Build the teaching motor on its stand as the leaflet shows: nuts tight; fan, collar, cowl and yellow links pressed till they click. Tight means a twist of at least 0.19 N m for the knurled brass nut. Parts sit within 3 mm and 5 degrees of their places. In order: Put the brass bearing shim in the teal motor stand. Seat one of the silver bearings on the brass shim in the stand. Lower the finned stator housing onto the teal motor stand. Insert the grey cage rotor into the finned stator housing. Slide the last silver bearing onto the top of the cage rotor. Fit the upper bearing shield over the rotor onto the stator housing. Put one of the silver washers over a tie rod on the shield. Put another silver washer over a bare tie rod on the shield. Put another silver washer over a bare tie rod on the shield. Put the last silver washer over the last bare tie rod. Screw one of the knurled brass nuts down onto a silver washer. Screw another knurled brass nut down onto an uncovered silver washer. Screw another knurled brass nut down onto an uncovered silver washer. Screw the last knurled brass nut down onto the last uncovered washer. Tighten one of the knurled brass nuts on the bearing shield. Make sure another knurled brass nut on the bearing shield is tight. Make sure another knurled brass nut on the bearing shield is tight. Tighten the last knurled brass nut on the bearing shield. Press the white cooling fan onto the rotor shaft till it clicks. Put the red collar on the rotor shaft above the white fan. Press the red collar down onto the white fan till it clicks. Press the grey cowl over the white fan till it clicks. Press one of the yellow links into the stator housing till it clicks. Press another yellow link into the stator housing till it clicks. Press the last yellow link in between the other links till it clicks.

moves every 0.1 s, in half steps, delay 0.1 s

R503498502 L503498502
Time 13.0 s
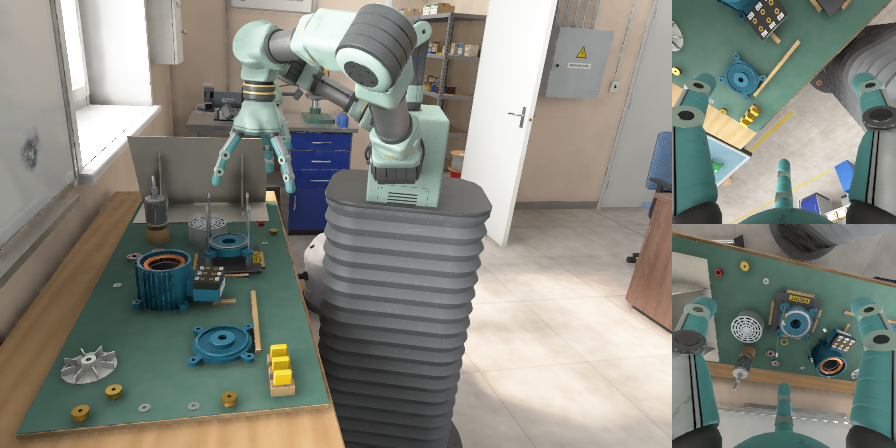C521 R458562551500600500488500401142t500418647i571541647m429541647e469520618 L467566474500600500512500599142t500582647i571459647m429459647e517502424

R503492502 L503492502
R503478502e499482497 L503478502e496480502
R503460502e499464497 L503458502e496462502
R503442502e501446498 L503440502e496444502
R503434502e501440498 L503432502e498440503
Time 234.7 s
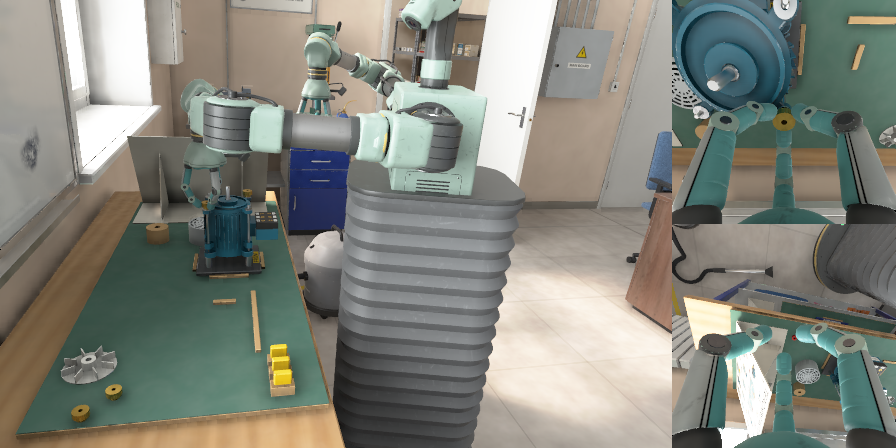C521 R488566629500600499489499401031t500477647i520512646m480512647e545527665 L429595517500600500565500424019t500518646i515492646m485491646e459536453

L502496497500610500500
L502496497500636500500
L502496497500644500500
L502496497500646500500t500492497i491505495m510507495
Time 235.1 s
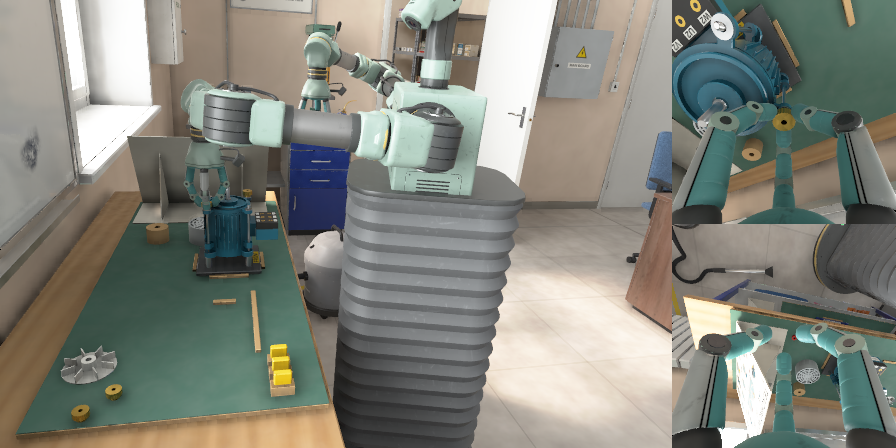C521 R488566629500600499489499401031t500477647i520512646m480512647e545527665 L429595517500600500497500400019t500518646i515492646m485491646e460532453

L504496498500646500500t500491496i489506494m512507493
L503496499500646500500m513508493
L503496499500646500500t500491496
L503496499500646500500m513507493
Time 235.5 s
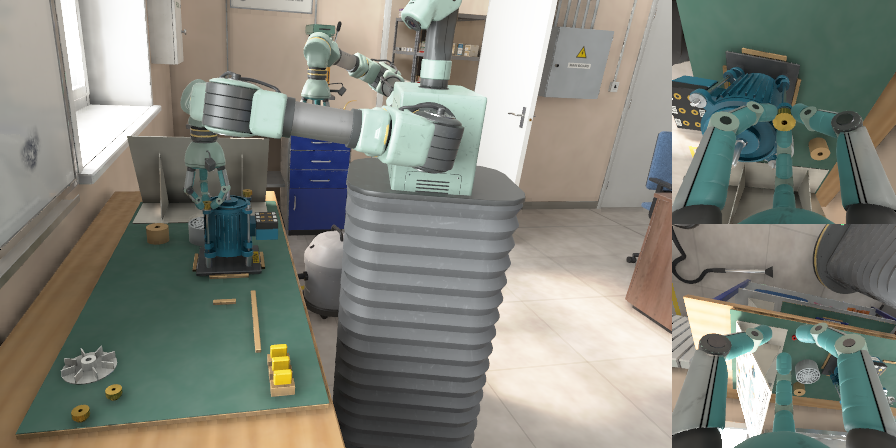C521 R488566629500600499489499401031t500477647i520512646m480512647e545527665 L429595517501600500430500429019t500517646i515492646m484491646e460529453

L503496499502646501500
L504496498502648501500
L504496498502648501500
L504496498500646500500
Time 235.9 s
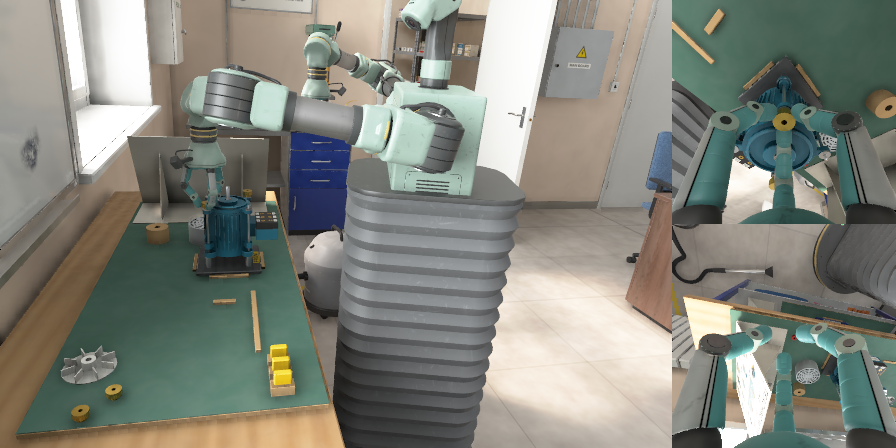C521 R488566629500600499489499401031t500477647i520512646m480512647e545527665 L429595517500600500400500507019t500517646i515492646m485491646e460526454

L504496498500646500500
L504496498500646500500
L504496498500646500500
L504496498500646500500
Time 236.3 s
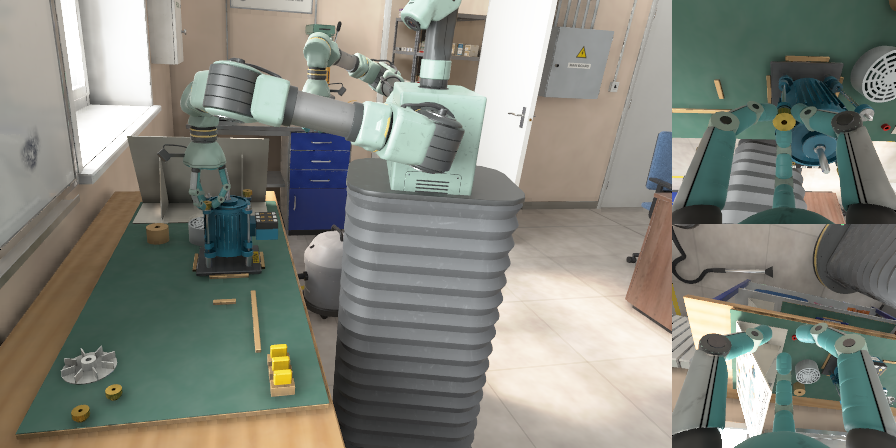C521 R488566629500600499489499401031t500477647i520512646m480512647e545527665 L429596517500600500449500586019t500517646i515492646m485491646e461522455

L504496498500646500500
L504496498500648500500
L504496498500648500500
L505496496500646500500
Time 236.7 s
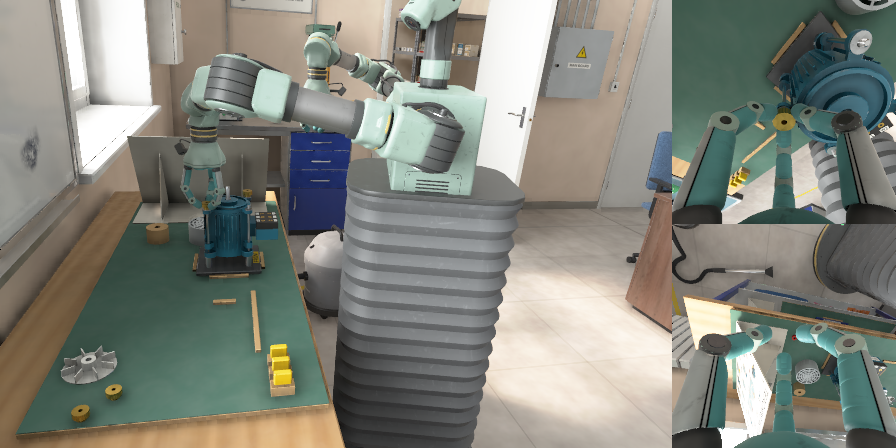C521 R488566629500600499489499401031t500477647i520512646m480512647e545527665 L429596517500600500521500598019t500517646i515492646m485491646e461521456

L505496496500646500500
L505496496500646500500
L504496498500646500500
L503496495500646500500
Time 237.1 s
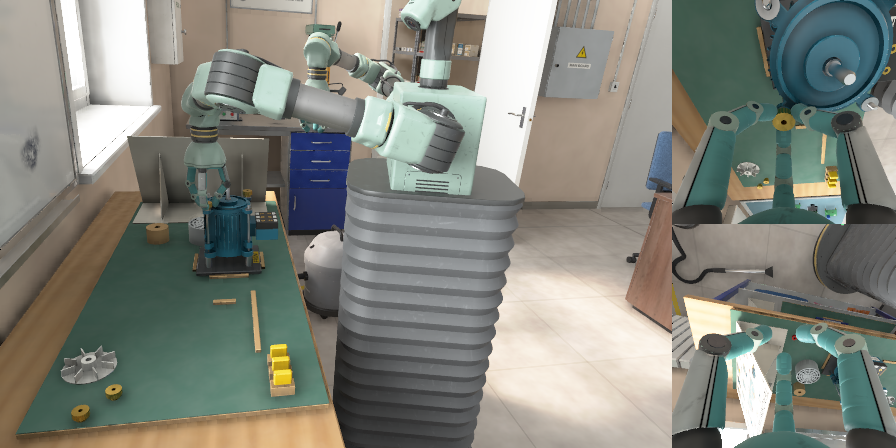C521 R488566629500600499489499401031t500477647i520512646m480512647e545527665 L429596517500600500592500538019t500517646i515492646m485491646e462519456

L502496497500642500500t500493497i491504496m509506495
L502496497500614500500t500498499i497502499m503502499
L502496497500578500500t500501500i501500500m499500500
L502496497500528500500t500502500i502499500m499499500
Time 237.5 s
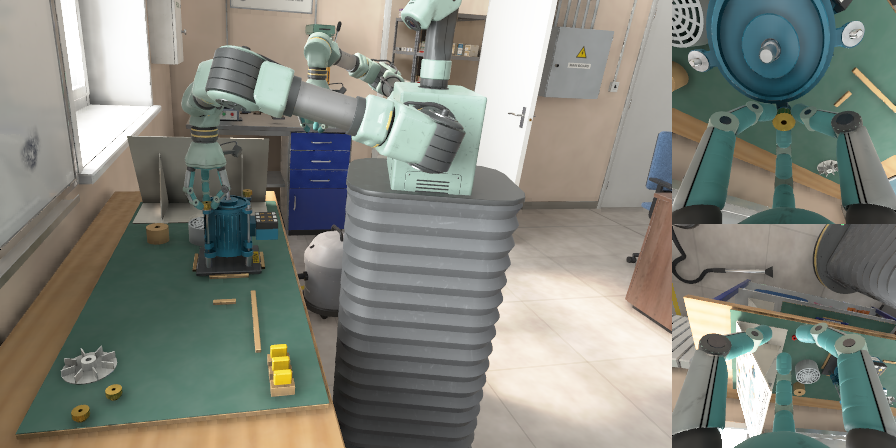C521 R488566629500600499489499401031t500477647i520512646m480512647e545527665 L429596517500600500596500473020t500518646i515491646m484491646e462518457

L502496497500484500500t500503500i503499500m498498500
L502496497500432500500t500503500i503499500m498498500
L502498497500390500500
L504498498500364500500t500502500i501499500m498499500
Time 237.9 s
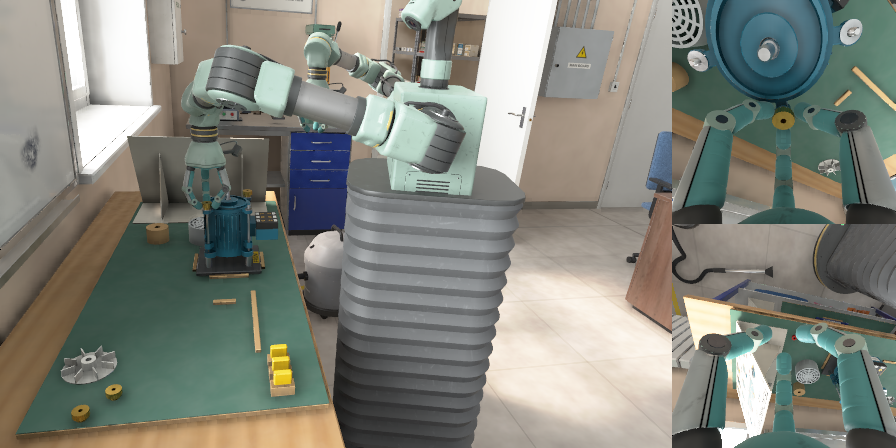C521 R488566629500600499489499401031t500477647i520512646m480512647e545527665 L429595517500600500600500495027t500522646i519490646m482489646e462518457

L504498498500356500500t500502500i501499500
L503498499502354501500i501499500m498500500
L502498497502354501500i501499500
L502498497500354500500m499500500
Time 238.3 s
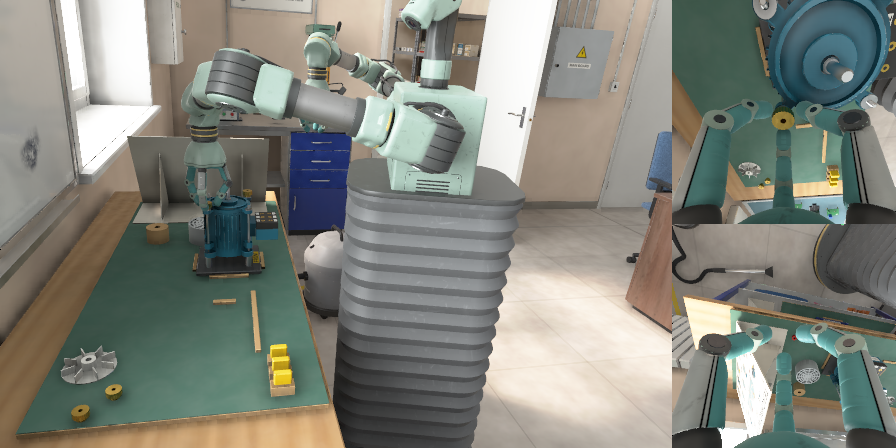C521 R488566629500600499489499401031t500477647i520512646m480512647e545527665 L429595517500600500577500564030t500523646i520489646m480488646e462519456

L502498497500354500500e496520499
L501498498500354500500
L501498498500354500500
L502498497500354500500
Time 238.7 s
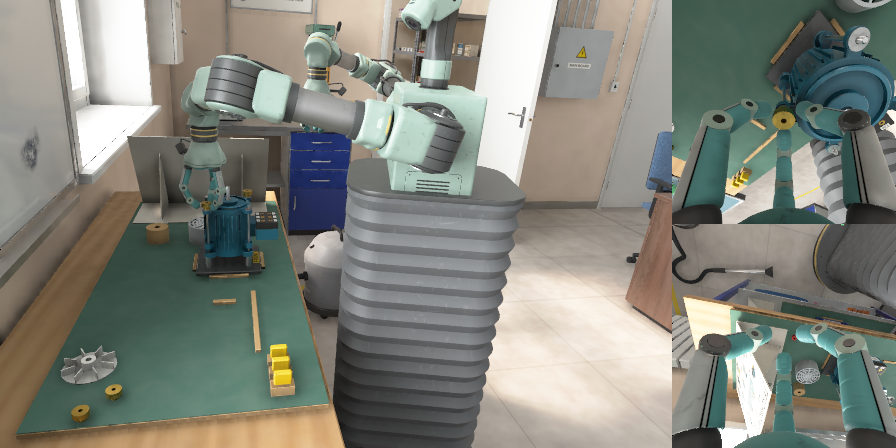C521 R488566629500600499489499401031t500477647i520512646m480512647e545527665 L429595517500600500502500600031t500523646i520489646m479488646e461521455

L504498498500354500500
L504498498499354502500
L504496498500354500500
L504498498500354500500
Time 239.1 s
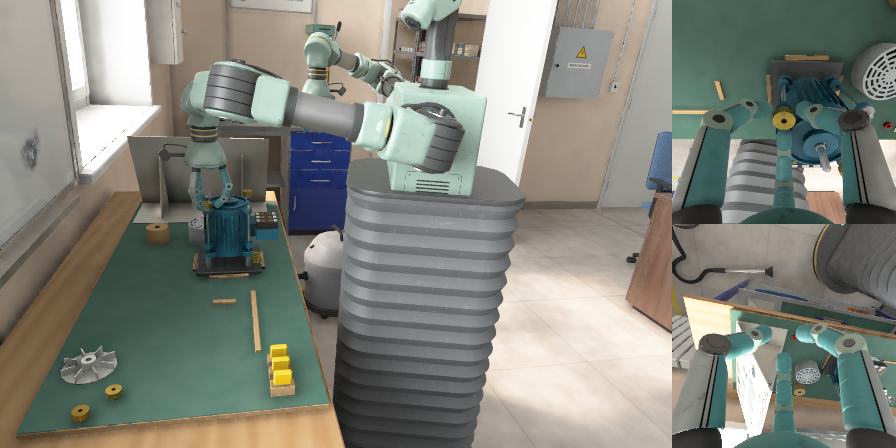C521 R488566629500600499489499401031t500477647i520512646m480512647e545527665 L429595517500600500419500558031t500523646i520489646m479488646e461524455

L502498497500354500500
L502498497500352500500
L501498498500352500500
L503498499500354500500
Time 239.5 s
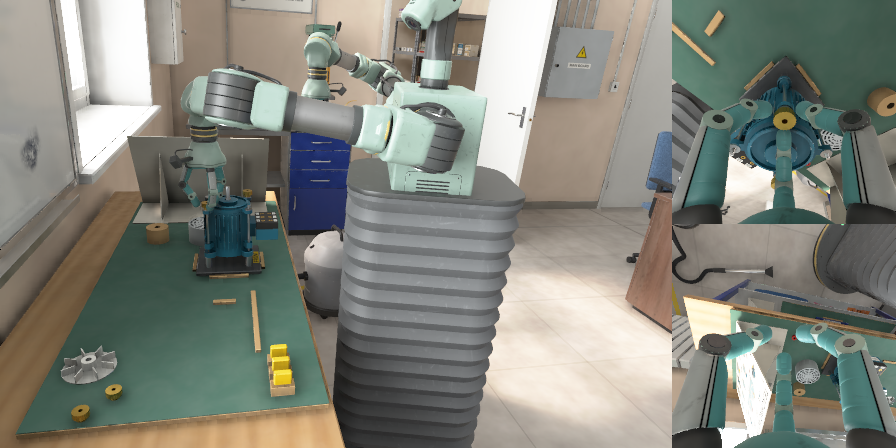C521 R488566629500600499489499401031t500477647i520512646m480512647e545527665 L429595517500600500401500487031t500523646i520489646m480488646e460526454

L503498499500354500500
L502498497500354500500
L502498497500354500500
L502496497500354500500
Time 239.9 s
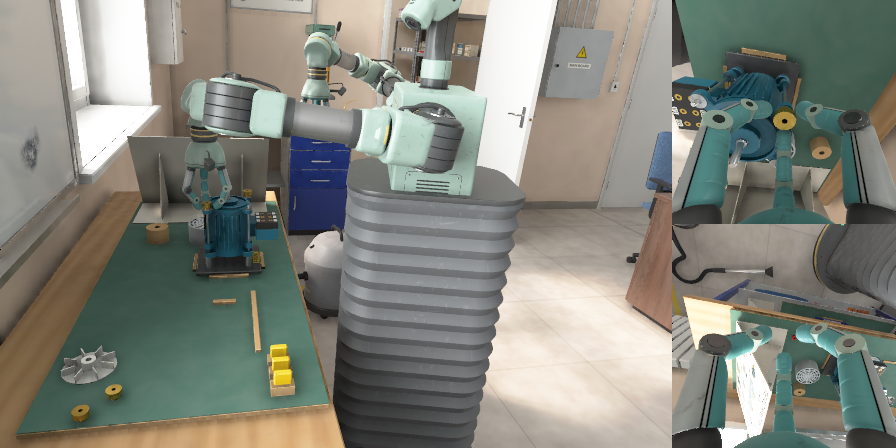C521 R488566629500600499489499401031t500477647i520512646m480512647e545527665 L429595517500600500445500416031t500523646i520489646m480488646e460529453

L504496498500354500500
L502498497500354500500
L502498497500358500500t500497500i497501500m503502500
L502498497500386500500t500496500i496502500m504502500
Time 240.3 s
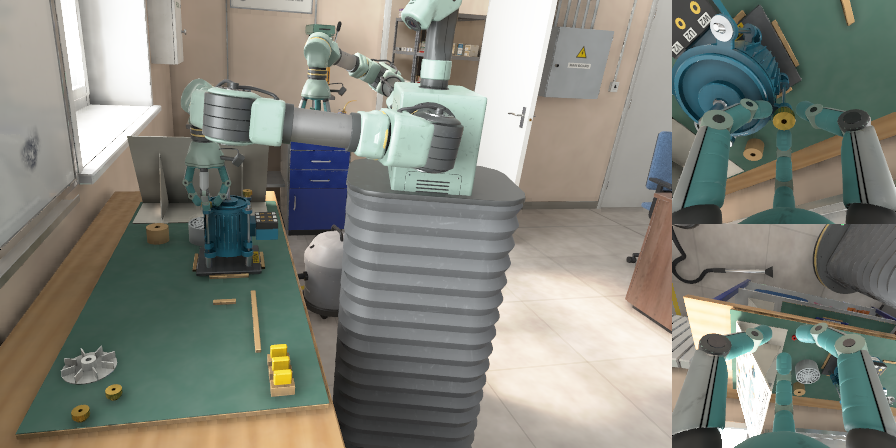C521 R488566629500600499489499401031t500477647i520512646m480512647e545527665 L429595517500600500527500404031t500523646i520489646m480488646e460533453

L504498498500420500500t500496500m504502500
L504498498500456500500t500496500i496502500m504502500
Lt500496500i496502500m504502500
Lt500499500i498501499m502502499
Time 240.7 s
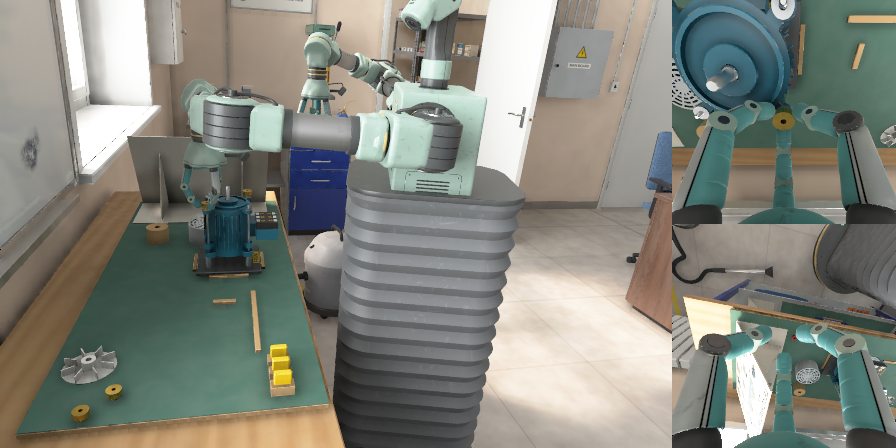C521 R488566629500600499489499401031t500477647i520512646m480512647e545527665 L429595517500600500568500426022t500518646i517490647m483490647e459536453

Lt500496498i493504496m507505496
L502498497t500492496i488507493m512508493
Lt500491495i487507493m513508492
Lt500492496m512508493
L504496498500508500500
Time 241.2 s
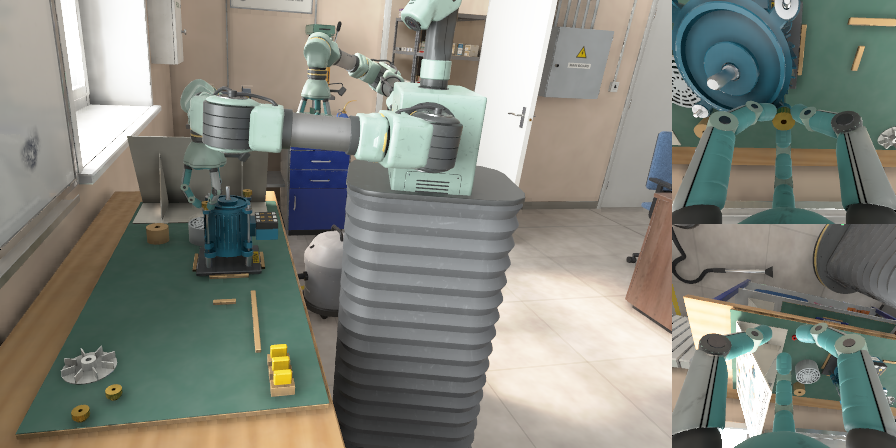C521 R488566629500600499489499401031t500477647i520512646m480512647e545527665 L429595517500600500568500427019t500517645i516491646m485490646e459536453

L503496499500524500500m511508494
L503496499500554500500
L503496499500594500500
L502496497502624501500
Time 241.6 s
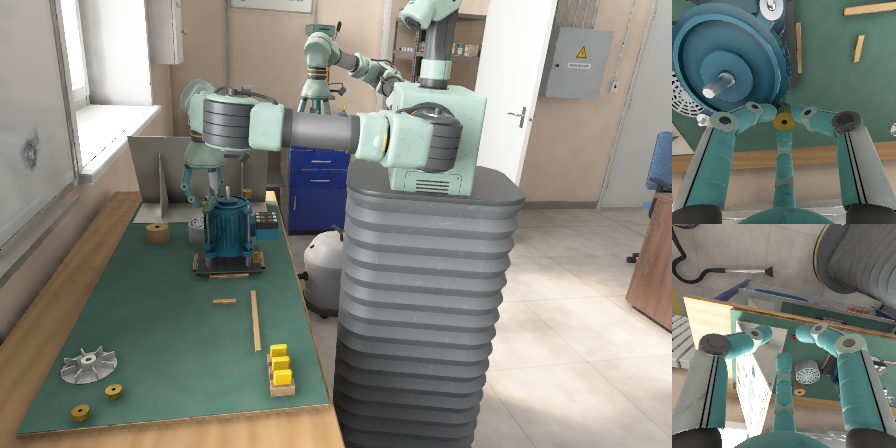C521 R488566629500600499489499401031t500477647i520512646m480512647e545527665 L429595517501600500554499416019t500517646i515491646m484492646e459535453

L502496497502640501500i490507494m513506494
L501496498502646501500
L501496498500646500500
L501496498500646500500
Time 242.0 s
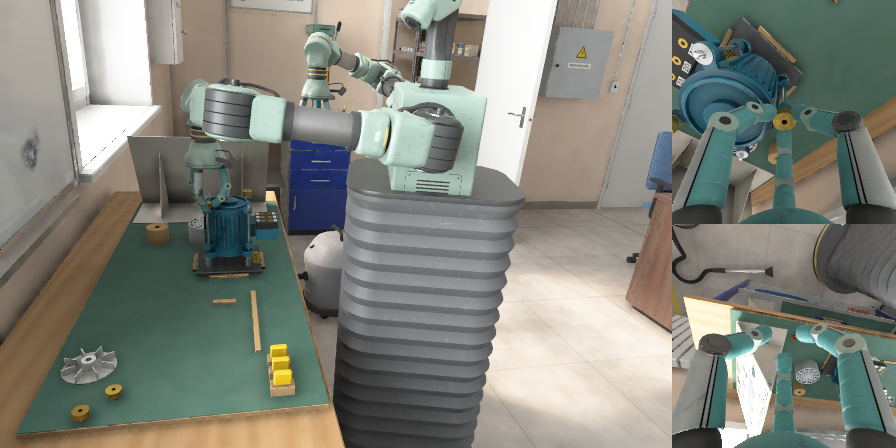C521 R488566629500600499489499401031t500477647i520512646m480512647e545527665 L429595517500600500466500406019t500517646i515491645m485492646e460530453

L503496499500646500500
L503496499500648500500
L503496499500648500500
L503496499502646501500
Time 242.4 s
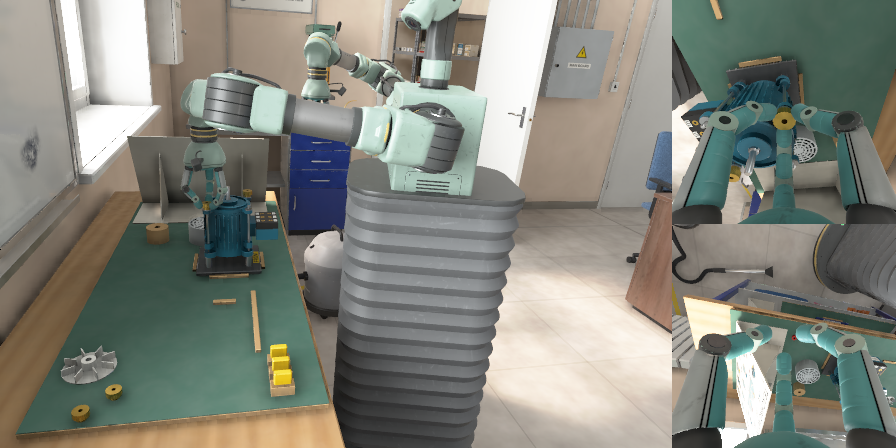C521 R488566629500600499489499401031t500477647i520512646m480512647e545527665 L429596517501600500407500465019t500517646i515491646m485491646e460527454

L503496499502646501500
L504496498502646501500
L503496499500648500500
L503496499500646500500
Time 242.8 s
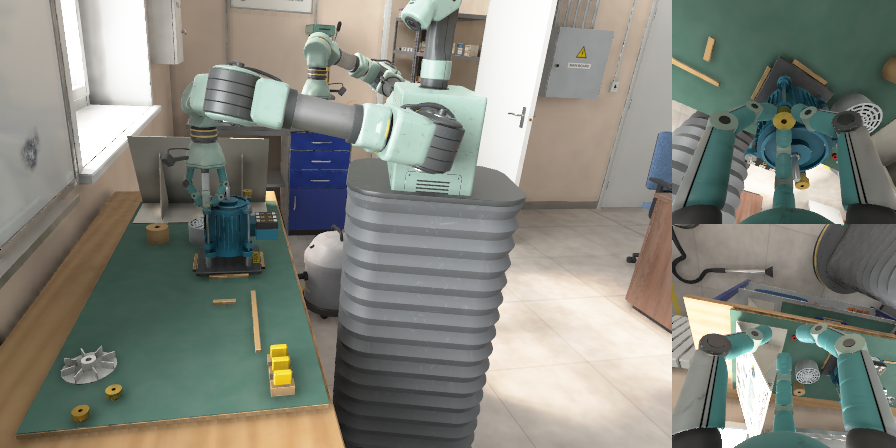C521 R488566629500600499489499401031t500477647i520512646m480512647e545527665 L429596517500600500407500538019t500517646i516491646m485491646e461525455

L503496499500646500500
L504496498500646500500
L504496498500648500500
L504496498500646500500
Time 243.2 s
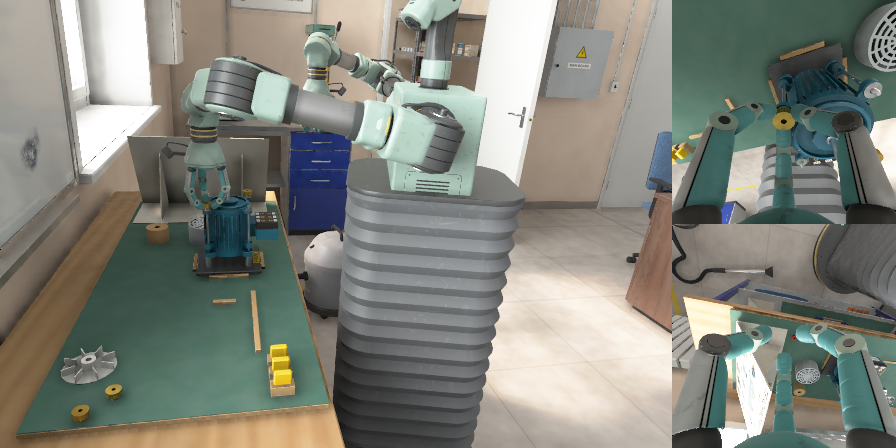C521 R488566629500600499489499401031t500477647i520512646m480512647e545527665 L429596517500600500479500598019t500517645i516491646m485491646e461521456

L504496498500646500500
L504496498502646501500
L504496498500646500500
L504496498500646500500
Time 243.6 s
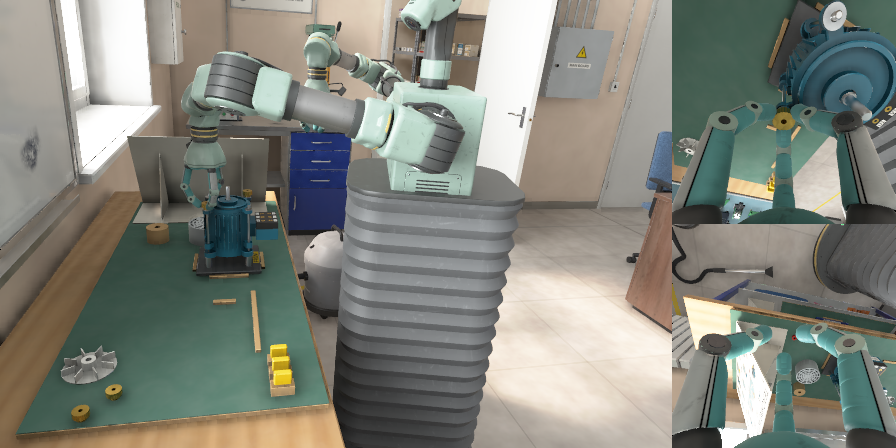C521 R488566629500600499489499401031t500477647i520512646m480512647e545527665 L429596517500600500560500580019t500517645i516491646m485491646e462520456

L503496499500646500500
L504496498500648500500
L504496498500648500500
L504496498500630500500t500496498i495504497m506503497
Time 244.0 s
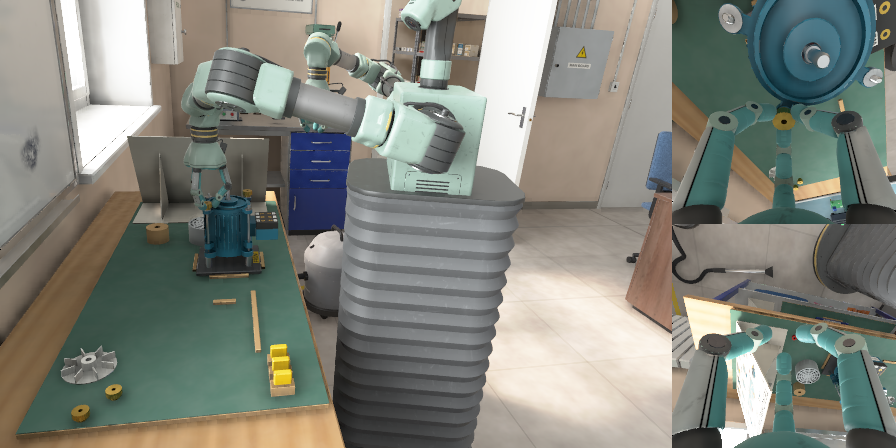C521 R488566629500600499489499401031t500477647i520512646m480512647e545527665 L429596517500600500600500507019t500517645i515491645m485491646e462518457

L504496498500598500500t500499500i500501500m501500500
Lt500502500i501499500m499499500
L502496497500506500500t500503500i503499500m498499500
L501496498500456500500t500503500i503499500m498499500
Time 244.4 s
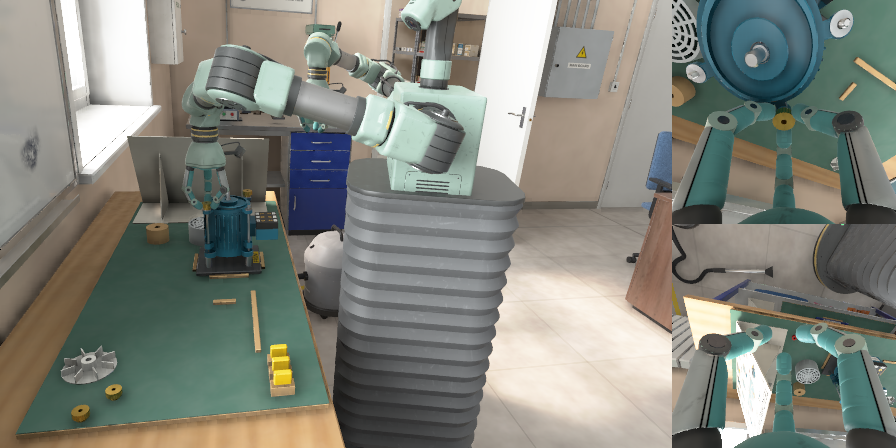C521 R488566629500600499489499401031t500477647i520512646m480512647e545527665 L429595517500600500594500466023t500519646i517490646m482490647e462517457

L501496498500408500500i502499500
L501498498500376500500m499499500
L502498497500360500500t500501500m499499500
L502498497500356500500t500502500i501499500
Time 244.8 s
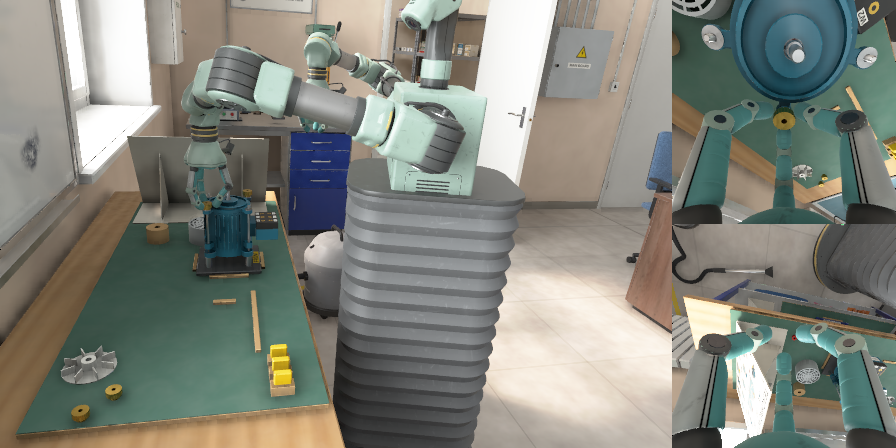C521 R488566629500600499489499401031t500477647i520512646m480512647e545527665 L429595517500600500599500516027t500521646i519489646m481489647e462518457

L502498497502354501500m499499500
L504498498502354501500t500502501i501499501m499499500
L504498498502354501500
L504498498500354500500m499500500e496520499
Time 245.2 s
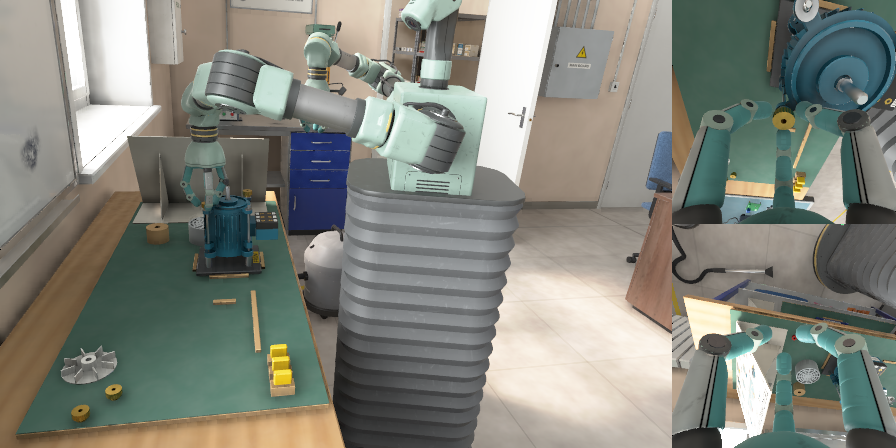C521 R488566629500600499489499401031t500477647i520512646m480512647e545527665 L429595517500600500553500585030t500523646i520488646m480488647e462519456

L502498497500352500500i501500500
L501498496500352500500
L497498493499352502500t500496498
L485498490498352503500t500496498i496500499
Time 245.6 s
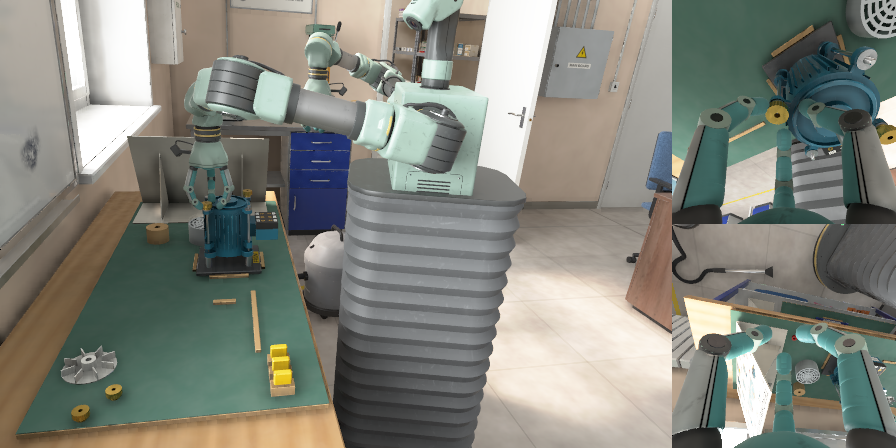C521 R489566629500600499489499401031t500477647i520512646m480512647e545527665 L432595518502600500471500596037t500527648i527487648m479488647e461522456

L476498486499348504500t500495498i491501498
L467498480498346506500t500495498i490504497
L464498471497342505500t500496499i493504498
L465498459496342507500t500498499i499501500
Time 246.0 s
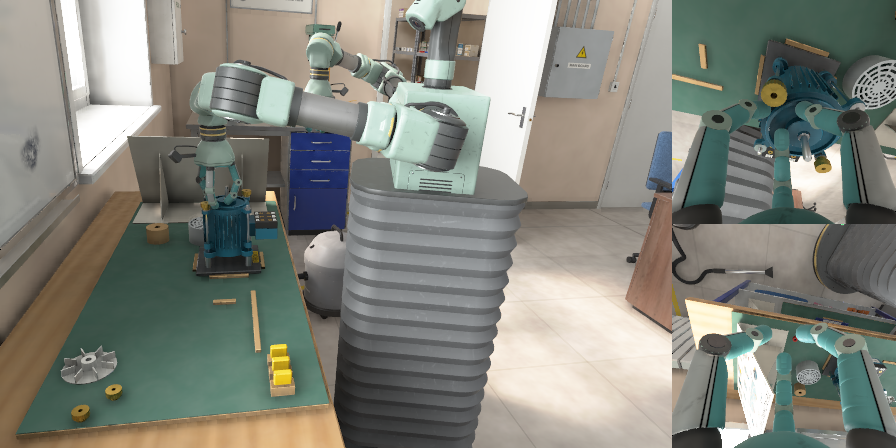C521 R489566631500600499488499401031t500477647i520512646m480512647e545527665 L434595523503600501411502545030t500522646i520488646m484483645e460525456

L466498453494338506500t500500499m491508502
L470500448494336506500i497499500m483512505
L499498487499346502500t500502500
L508494506497350501500t500502501m498501500
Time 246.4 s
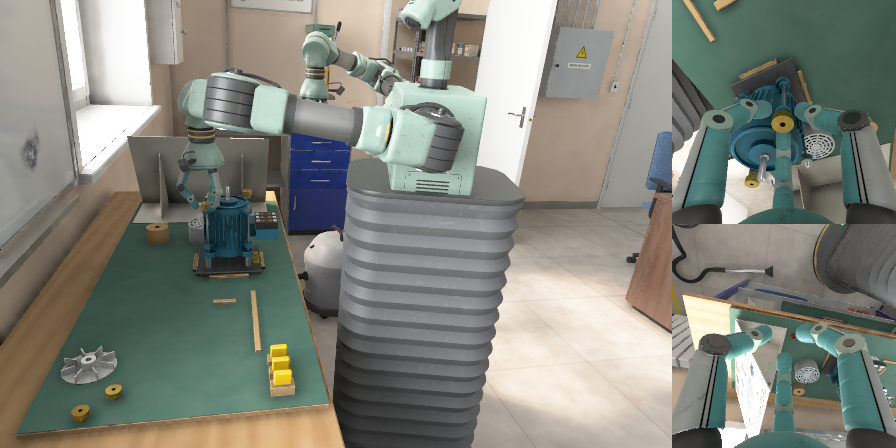C521 R486565627500600500489500401031t500477647i520512646m480512647e543526665 L428596515501600501410501457031t500522645i520488646m478487647e460527453

L511494512497352501500
L508496510497352501500t500501501m502500499
L503498499499352502500
L499498494500352500500
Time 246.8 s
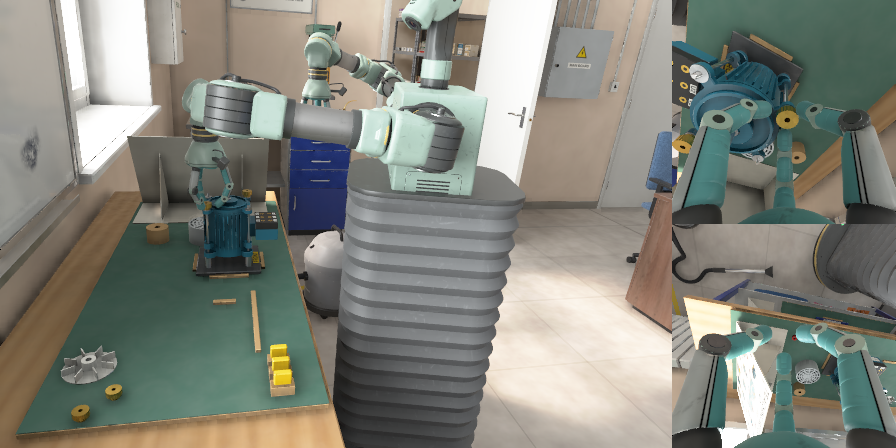C521 R488566630500600499488499401031t500477647i520512646m480512647e545528665 L430595518500600499485499401033t500525647i521488646m478488646e460531454

L499500490503352499500m501500500
L500498493501370498500i496502500m504502500
L504498498500402500500
L504498501499440502500i496502500m504502500
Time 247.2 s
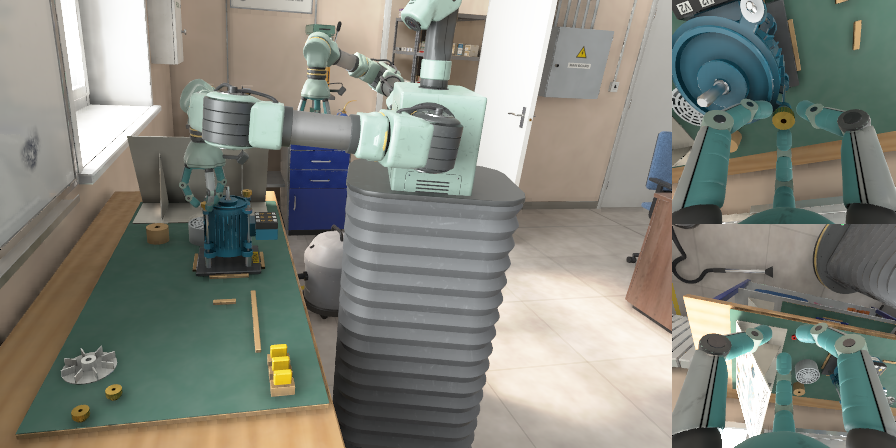C521 R488566628500600500489500401031t500477647i520512646m480512647e545527665 L429595517501600500553500415030t500524647i519489646m480489646e460534453

Li496502500m504502500
L503498499500490500500i496502500m504502500
Lt500498499i498501499m502501499
Lt500494498i495503497m506503497
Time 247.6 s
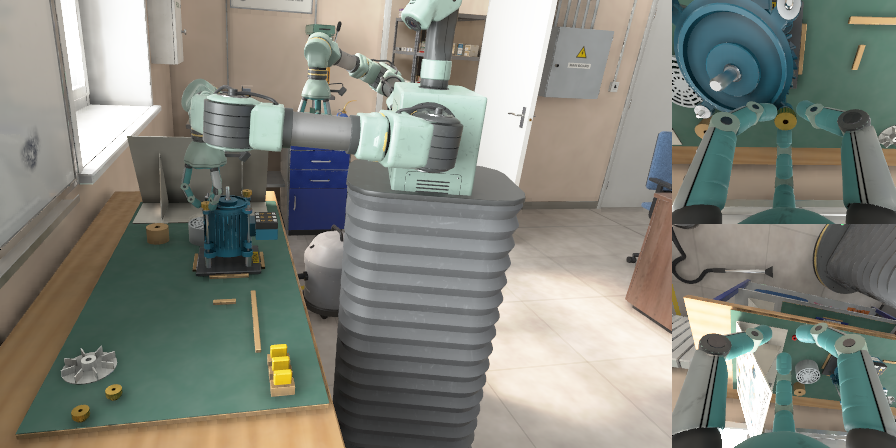C521 R488566629500600499489499401031t500477647i520512646m480512647e545527665 L429595517500600500568500427024t500524646i515491647m483491647e459536453

Lt500491496i491506494m511506494
Lt500491496i488507493m513507493
Lt500491496i486508492m515509491
Lt500485493i479512486m523513485
L503498495500508500500t500484492i478512485m524513484
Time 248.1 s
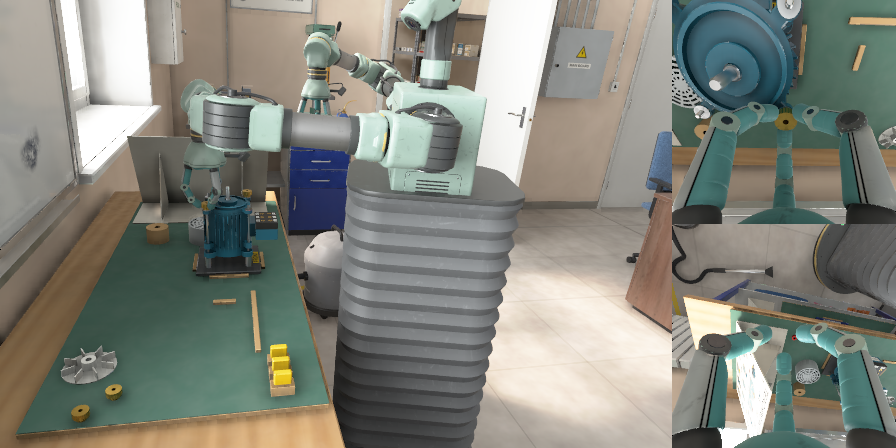C521 R488566629500600499489499401031t500477647i520512646m480512647e545527665 L429596517500600500568500427018t500518644i513493645m484492645e459536453

L503498495500546500500
L503496495500590500500i478511485m525513484
L502496497500626500500
L502496497500638500500
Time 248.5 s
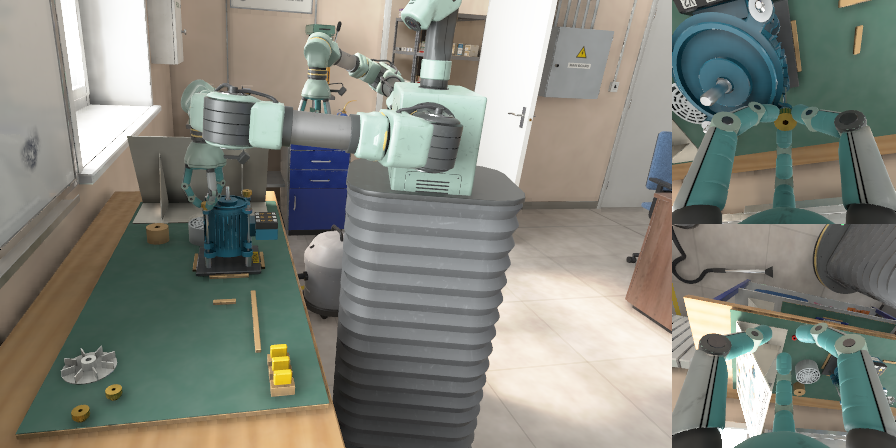C521 R488566629500600499489499401031t500477647i520512646m480512647e545527665 L429596517500600500533499406017t500518644i513493645m485491645e460534453

L502496497502642501500
L502496497502642501500
L499496497500644500500
L501496498500644500500
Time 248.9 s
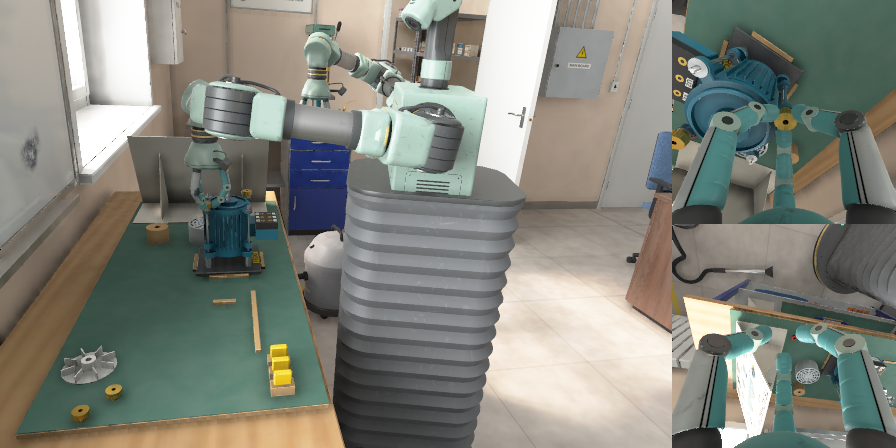C521 R488566629500600499489499401031t500477647i520512646m480512647e545527665 L430596517500600500462500408017t500518644i513493645m485491645e460531453

L501496498500644500500
L500496500500642500500
L500496500500642500500i476510485m523513484
L502496501500642500500
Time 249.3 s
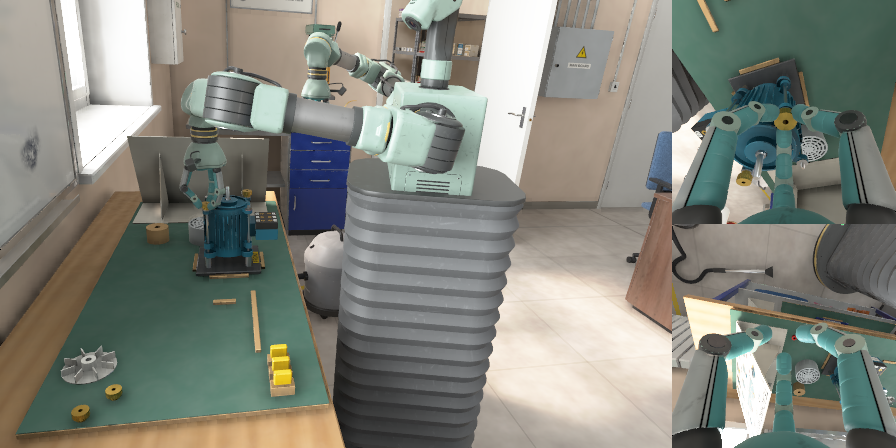C521 R488566629500600499489499401031t500477647i520512646m480512647e545527665 L429596516500600500403500476017t500518644i514493645m485491645e460526454

L502496501502644501500
L502496501502640501500
L503496502502626501500
L503496502500610500500
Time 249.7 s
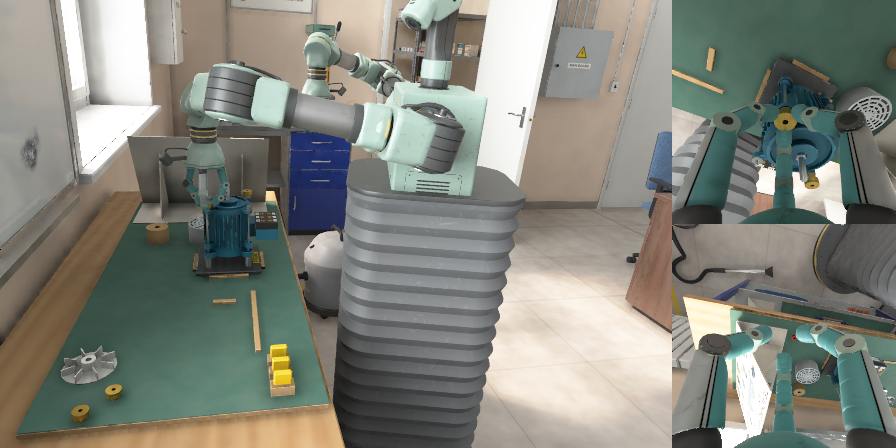C521 R488566629500600499489499401031t500477647i520512646m480512647e545527665 L429596516500600500412500547017t500518644i513493645m485491645e461524454

L505496503500596500500
L505496503500590500500
L506496502500590500500
L506496502500590500500
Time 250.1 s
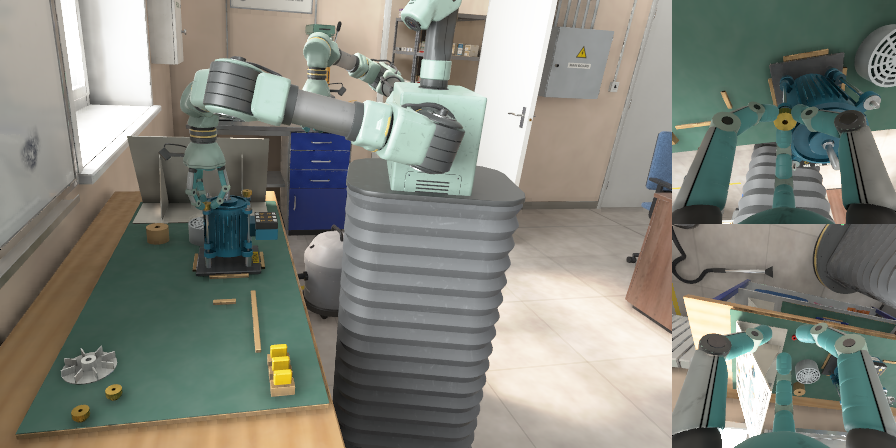C521 R488566629500600499489499401031t500477647i520512646m480512647e545527665 L429596516500600500451500587017t500517644i513493645m485491645e461522455

L506496502500590500500i476510484
L506496502501586498500
L506496502501576498500
L507496500501564498500
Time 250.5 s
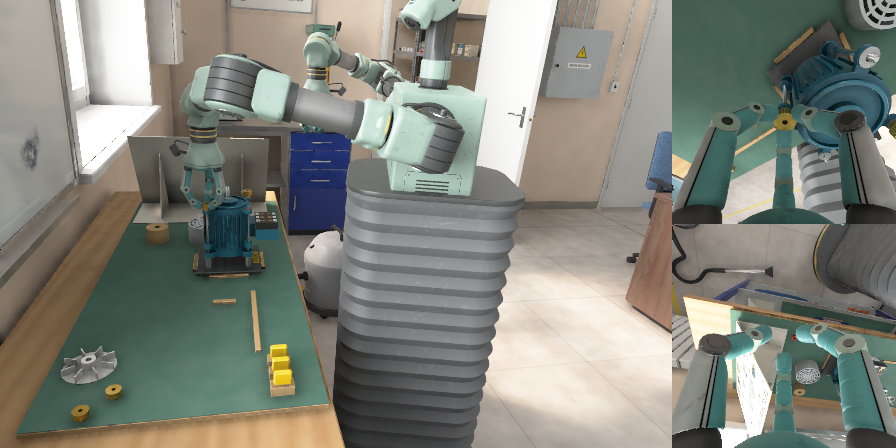C521 R488566629500600499489499401031t500477647i520512646m480512647e545527665 L429596517500600500501500600017t500517644i513492645m485491645e461521456

L507496500500556500500
L507496500500552500500
L507496500500550500500
L507496500500550500500
